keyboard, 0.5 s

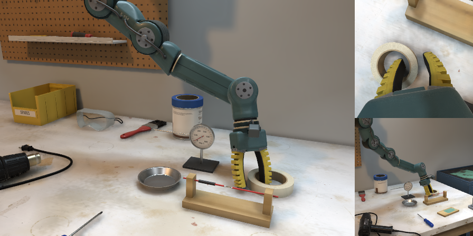R 188 386 693, 10 92 -37, -97 0 -26, 47. Base. Camera 398, 0 29 96, 100 0 0

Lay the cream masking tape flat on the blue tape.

> r1 x43
